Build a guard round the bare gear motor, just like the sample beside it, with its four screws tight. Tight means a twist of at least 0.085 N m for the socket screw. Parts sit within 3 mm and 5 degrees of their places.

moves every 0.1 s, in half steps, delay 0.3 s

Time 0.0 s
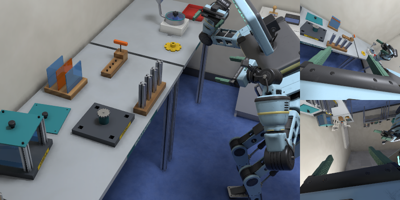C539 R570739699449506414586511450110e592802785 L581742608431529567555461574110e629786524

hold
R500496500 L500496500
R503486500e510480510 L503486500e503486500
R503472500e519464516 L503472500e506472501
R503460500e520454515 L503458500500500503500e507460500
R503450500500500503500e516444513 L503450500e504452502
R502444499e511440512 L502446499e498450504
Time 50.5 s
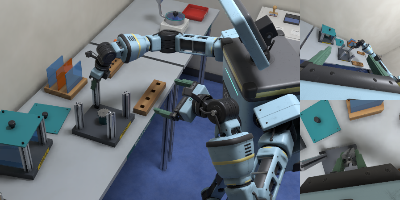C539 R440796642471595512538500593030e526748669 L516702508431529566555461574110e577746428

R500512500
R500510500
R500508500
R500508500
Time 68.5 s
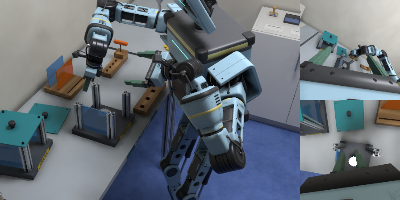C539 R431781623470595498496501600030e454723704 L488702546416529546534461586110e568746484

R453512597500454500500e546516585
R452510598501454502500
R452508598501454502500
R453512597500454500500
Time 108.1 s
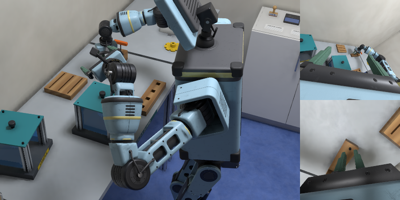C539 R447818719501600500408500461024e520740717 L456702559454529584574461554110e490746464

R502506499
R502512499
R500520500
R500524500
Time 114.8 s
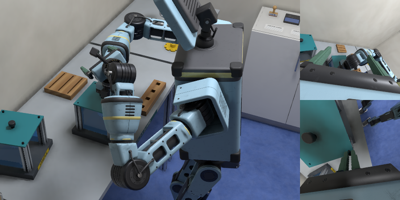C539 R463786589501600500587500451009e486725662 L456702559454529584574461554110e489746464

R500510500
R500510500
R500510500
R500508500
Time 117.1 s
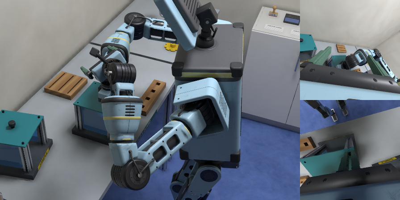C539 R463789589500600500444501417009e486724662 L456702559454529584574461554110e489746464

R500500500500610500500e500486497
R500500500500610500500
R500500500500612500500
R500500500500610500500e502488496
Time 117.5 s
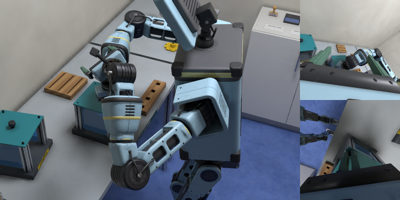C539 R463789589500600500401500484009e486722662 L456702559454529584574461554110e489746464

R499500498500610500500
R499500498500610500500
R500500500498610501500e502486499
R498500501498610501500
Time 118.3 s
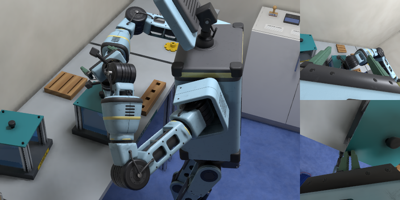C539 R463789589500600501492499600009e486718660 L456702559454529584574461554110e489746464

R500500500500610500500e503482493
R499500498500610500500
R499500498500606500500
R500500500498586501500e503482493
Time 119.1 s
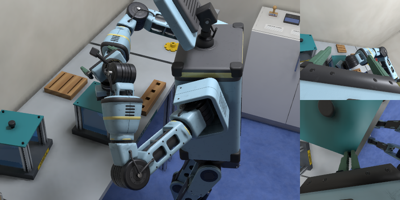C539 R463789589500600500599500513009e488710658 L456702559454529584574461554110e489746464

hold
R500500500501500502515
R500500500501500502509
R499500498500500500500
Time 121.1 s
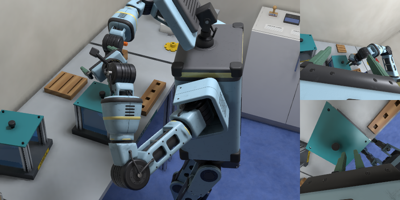C539 R466777626499600500579501562024e501708693 L456702559454529584574461554110e489746464

R508514609501444502500
R504518607501444502500
R496528606502446499500
R487534602502448499500
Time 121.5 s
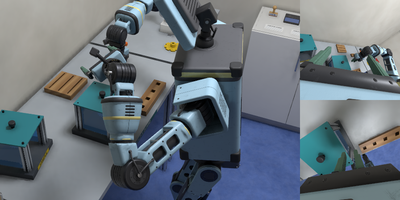C539 R468780650499600499547501588024e515712710 L456702559454529584575461554110e490746464

R481542601502448499500e538526530
R476546598501448502500e531522522
R475546596501448502500
R474548599503448500500
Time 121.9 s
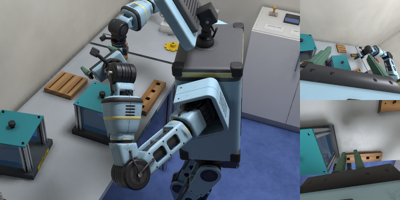C539 R466786669500600499514501599024e525719719 L456702559454529584574461554110e490746464

R474546599502448499500
R474548599500448500500
R473548597501448502500
R475546596501450502500e490520497
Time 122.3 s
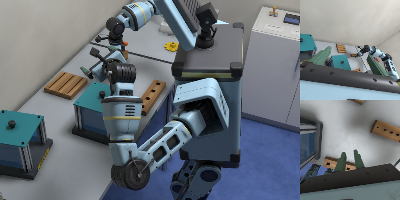C539 R461796690500600500476500597024e529725723 L456702559454529584574461554110e489746464

R474546594500450500500
R474548592501450502500
R480550575501458502500
R483548559503468500500
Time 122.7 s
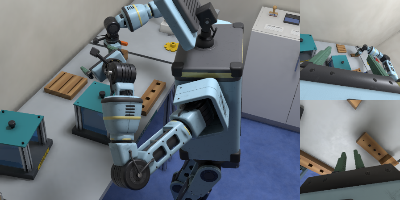C539 R455806711500600499442501581024e528731722 L456702559454529584574461554110e489746464

R489538532503482500500
R495526513501492502500
R498512504
hold
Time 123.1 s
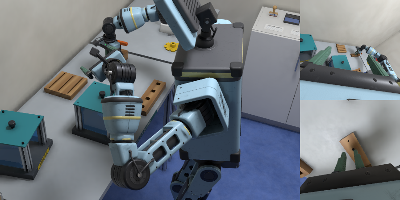C539 R451817727501600499422501562024e523737719 L456702559454529584574461555110e489746464

R499500498500500500500
hold
R500502500
R500506500
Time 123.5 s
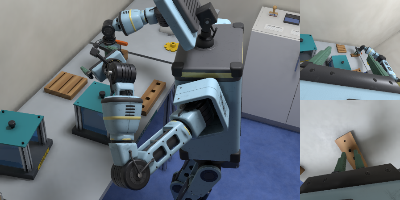C539 R451819727500600499420500561024e523738719 L456702559454529584574461554110e489746464

R500512500
R500520500
R503526500
R503524500
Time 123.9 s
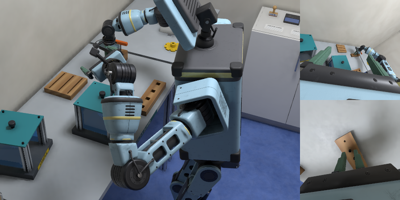C539 R450820727500600499420500561024e522739719 L456702559454529584574461554110e489746464

R500516500
R499506498
R500502500
hold
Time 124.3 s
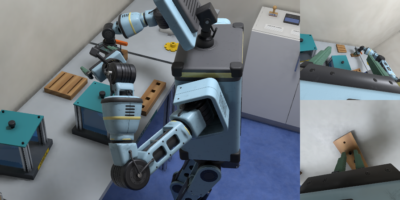C539 R451825728500600499420500561024e522741718 L456702559454529584574461554110e489746464

R500500500500500500476
hold
hold
R500500500
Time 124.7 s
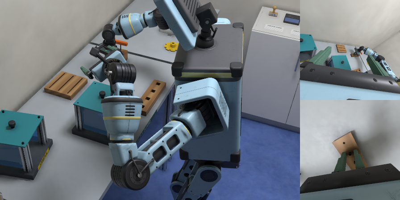C539 R451825728500600499420500561024e522742718 L456702559454529584574461554110e489746464

hold
hold
R500488500e500488503
R500472497500498500500e503478505
R499452488500492500500
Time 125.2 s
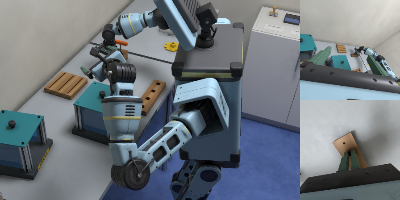C539 R451825727500600499420500560009e522742718 L456702559454529584574461554110e489746464

R500438473500484500500
R500436448500470500500
R500440427500456500500
R498446411499446498500
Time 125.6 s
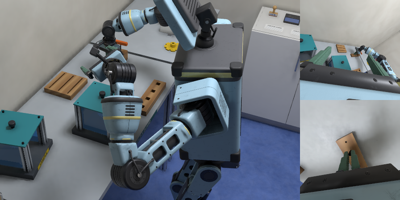C539 R451816725500600500417500555009e524736720 L456702559454529584574461554110e489746464

R498450404499442498500e491470494
R498452401500442500500e486470490
R498452401500442500500e482474488
R498452401499440498500e477478485
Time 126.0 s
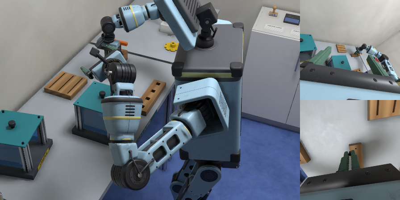C539 R451804707500600499402500521009e524730720 L456702559454529584574461554110e489746464

R500454402499440498500e473478480
R498452401500440500500e470476475
R498452401500442500500e466476470
R496460400500442500500e460480464
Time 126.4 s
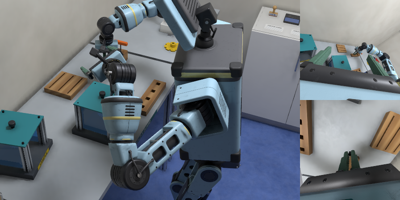C539 R451794685500600500403500477009e520725717 L456702559454529584574461554110e489746464

R487464402500440500500e454482456
R477474401500438500500e446488448
R467480398499436498500e441494437
R460486398500434500500e439498428
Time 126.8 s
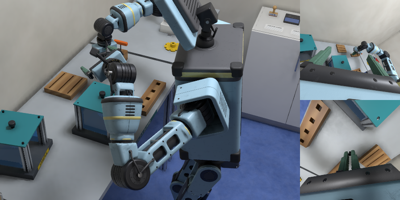C539 R449784661500600500426500432009e511720709 L456702559454529584574461554110e490746464

R457488401498434501500e443498423
R459492400498434501500
R459492400500436500500
R457488401501434502500
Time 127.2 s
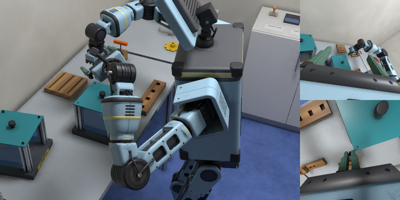C539 R442781642501600500462500408009e499719694 L456702559454529584574461554110e490746464

R457490401500434503500e461504403
R459496404500438503500e468506400
R462502412500444500500e474512401
R472516432500456500500e482518422
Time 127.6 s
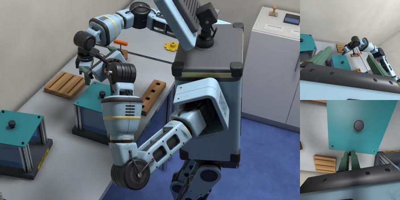C539 R433779621501600500510500400009e489720673 L456702559454529584574461555110e489746464

R482530457500470503500e489522449
R489528481500484503500
R497522495
R500518500
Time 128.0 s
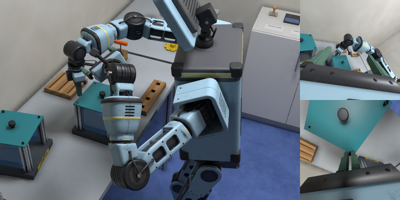C539 R427783605500600500543500410009e485724656 L456702559454529584575461554110e489746464

hold
R500500500
hold
hold
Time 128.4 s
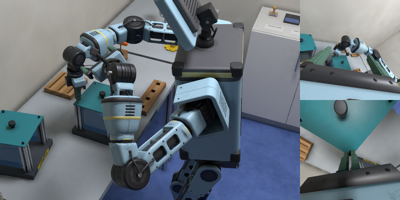C539 R427785605500600500544500410009e485726655 L456702559454529584574461554110e490746464

R498502501
R497506500
R499510498
R500510500
R500510500
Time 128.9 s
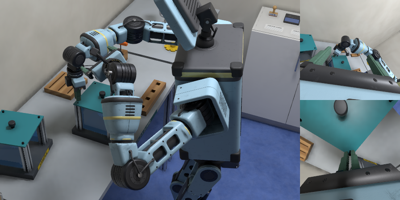C539 R426786605500600500544500410009e485726655 L456702559454529584574461554110e490746464

R500510500
R502512499
R502510499
R501510502
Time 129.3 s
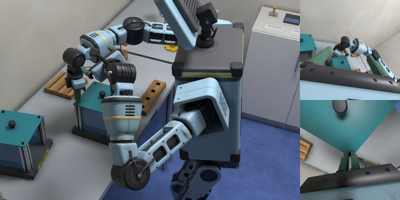C539 R426788605500600500544500410009e485728655 L456702559454529584574461554110e490746464

R500500500
hold
hold
hold
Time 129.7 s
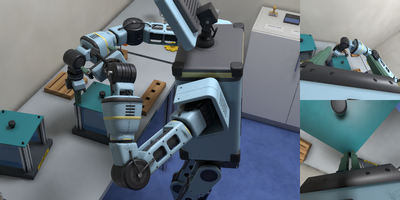C539 R427789605500600500544500410009e485728655 L456702559454529584574461554110e490746464

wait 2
R498500501500522500500
R498500501500548500500
R500500500500576500500
R500500500500596500500e500492500
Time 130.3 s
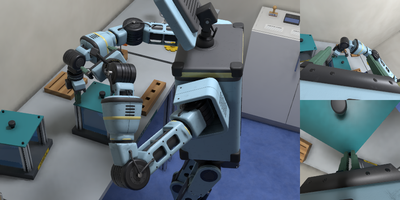C539 R427789605500600500542500409009e485728655 L456702559454529584574461554110e490746464

R500500500500606500500
R500500500500610500500
R501500502500610500500e502494499
R501500502500610500500
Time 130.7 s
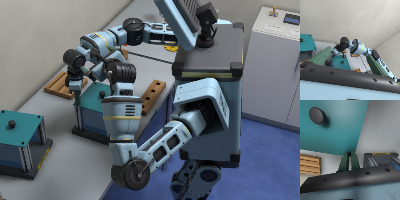C539 R427789605500600500474500404009e485728655 L456702559454529584574461554110e489746464

R500500500500610500500
R500500500500608500500e499492496
R500500500500608500500
R500500500500610500500
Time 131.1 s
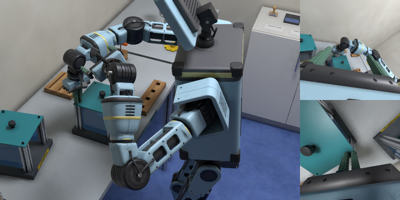C539 R427789605500600500417500445009e485727655 L456702559454529584575461554110e490746464

R500500500500610500500e499492498
R500500500500610500500
R500500500500610500500e500490497
R500500500500608500500
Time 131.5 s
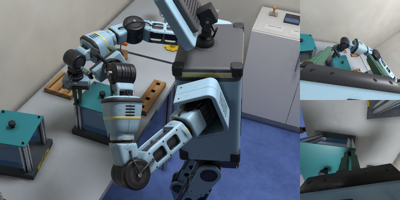C539 R427789605500600500403500522009e485725654 L456702559454529584574461554110e490746464

R500500500498610501500
R501500502498610501500e502490499
R501500502498608501500
R500500500500608500500
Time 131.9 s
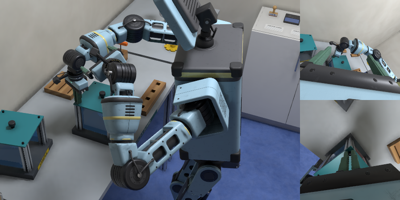C539 R427789604500600500459500591009e485724654 L456702559454529584574461554110e489746464

R500500500499610498500e501490494
R500500500500610500500
R500500500500610500500
R500500500498610501500e500490497
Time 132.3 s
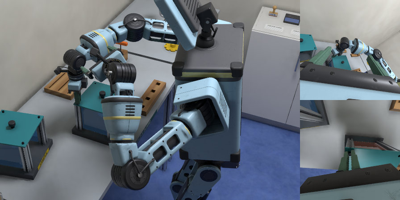C539 R427789605500600500528500596009e485722653 L456702559454529584574461554110e490746464

R500500500498610501500
R500500500500608500500
R500500500500608500500e501486492
R500500500500606500500
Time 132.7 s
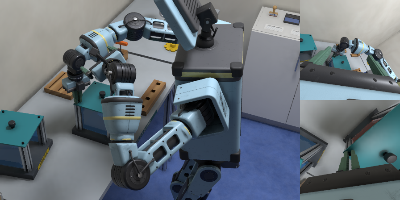C539 R427789605500600500589500545009e486720652 L456702559454529584574461554110e490746464

R500500500500588500500
R498500501500564500500
R498500501500534500500
hold
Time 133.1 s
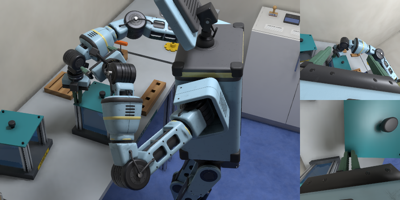C539 R427789605500600500595500469009e486718651 L456702559454529584574461554110e490746464

hold
R500500500501500502515
R500500500501500502509
hold
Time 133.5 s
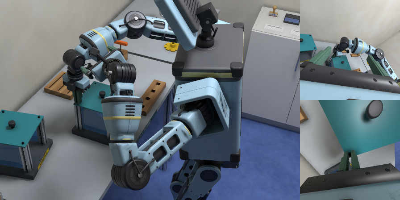C539 R427789605501600500586499449009e486718650 L456702559454529584574461554110e490746464

hold
R500498500
R500488500
R500476503499498498500
R502464516499490498500e505476514
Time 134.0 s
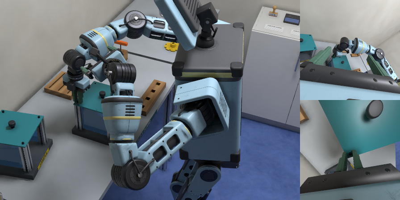C539 R427789605500600500586500449018e486717650 L456702559454529584574461554110e490746464

R503462535500478500506e508470529
R502472562500462500500e510478552
R503488584500448500500e511490571
R503504601502438499500e513500581
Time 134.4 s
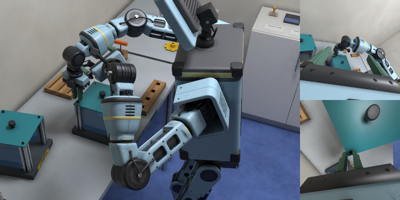C539 R427782608500600500590500456022e487713654 L456702559454529584574461554110e490746464

R503510605502432499500e518504581
R503510608500430500500e522508580
R504510607500432500500e523512574
R504512607502432499500e525514570
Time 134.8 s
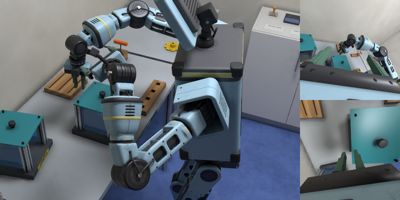C539 R427782626500600501600500493024e490712670 L456702559454529584574461554110e489746464

R504514607502430499500e526516565
R504514607500430500500e527516559
R504512607500432500500e529516555
R511520605502432499500e530520552
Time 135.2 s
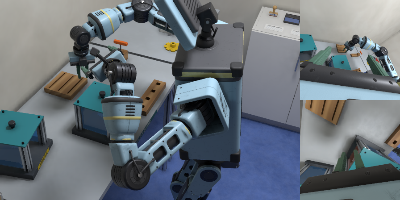C539 R428784649500600500590500543024e495715686 L456702559454529584574461554110e489746464

R515526602502432499500e532522553
R524530596500436500500e538522554
R533542592500438500500e540524553
R537546591500436500500
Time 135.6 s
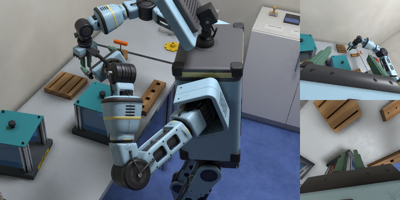C539 R429788672500600500558500582024e502719698 L456702559454529584574461554110e490746464

R539546590502436499500
R538544588502438499500
R538546588500438500500
R537548591500436500500e540524533
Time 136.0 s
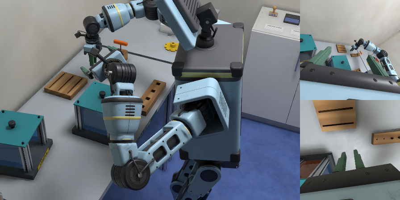C539 R437798694500600500508500600024e510725709 L456702559454529584574461554110e490746464

R539548593500436500500e537520528
R539546590500438500500
R538544588500438500500
R536542582503442500500
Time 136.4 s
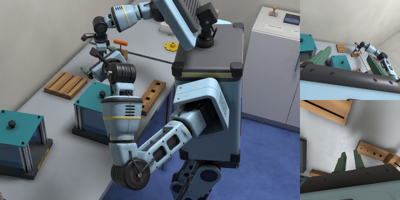C539 R444807711500600499468501595024e519730716 L456702559454529584574461554110e489746464

R532538573503448500500
R522528553500462500500
R512516531500478500500
R506506515500490500500
